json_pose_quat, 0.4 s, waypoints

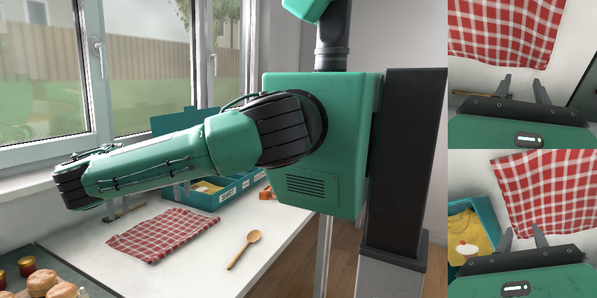R 604 -80 86, 0 0 -100, 1 100 0, 43. L 689 148 80, 0 0 -100, 1 100 0, 48. Base. Camera -148 732 543, 55 -80 -24, -82 -57 0
{"right": {"position": [0.604, -0.080, 0.086], "rotation": [0.002, -0.004, -1.000, 0.000], "gripper": 0.043}, "left": {"position": [0.689, 0.148, 0.080], "rotation": [0.001, -0.005, -1.000, -0.001], "gripper": 0.048}, "base": [0.000, 0.000, 0.000]}

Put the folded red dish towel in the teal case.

{"right": {"position": [0.586, -0.072, 0.088], "gripper": 0.046}, "left": {"position": [0.689, 0.136, 0.080]}}
